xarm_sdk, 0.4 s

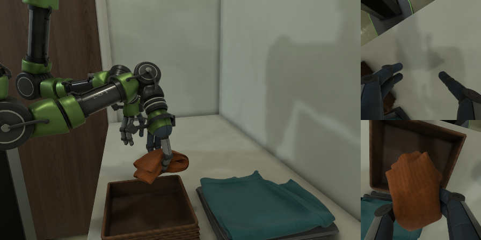R 446 -38 146, 0 -1 -100, -53 85 0, 13, tips 0 -16 146, 12 14 147, -12 14 147. L 320 230 127, 0 0 -100, 34 94 0, 72, tips 0 45 146, 12 -44 146, -12 -44 147. Base. Camera 532 -711 469, -4 96 -28, 100 4 -3
right.set_servo_cartesian([445.9, -38.3, 145.5, -179.8, -0.3, -148.1])
right.set_gripper_position(91)
right.move_thumb(0.0, -16.1, 145.7)
right.move_index(11.5, 14.5, 146.7)
right.move_middle(-11.5, 14.5, 146.8)
left.set_servo_cartesian([320.1, 230.3, 126.7, -179.8, -0.1, 160.3])
left.set_gripper_position(486)
left.move_thumb(0.0, 45.1, 145.8)
left.move_index(11.5, -44.2, 146.5)
left.move_middle(-11.5, -44.1, 146.8)
base.move(0.0, 0.0, 0.0)

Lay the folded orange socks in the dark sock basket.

right.set_servo_cartesian([441.7, -44.0, 143.4, -179.8, -0.3, -141.7])
right.set_gripper_position(74)
right.move_thumb(0.0, -14.2, 145.0)
right.move_index(11.5, 12.7, 146.3)
right.move_middle(-11.5, 12.5, 146.1)
left.set_servo_cartesian([320.3, 230.4, 126.6, -179.8, -0.1, 160.3])
left.set_gripper_position(491)
left.move_thumb(0.0, 45.4, 145.8)
left.move_index(11.5, -44.5, 146.5)
left.move_middle(-11.5, -44.7, 146.8)
base.move(-0.1, -0.1, 0.0)
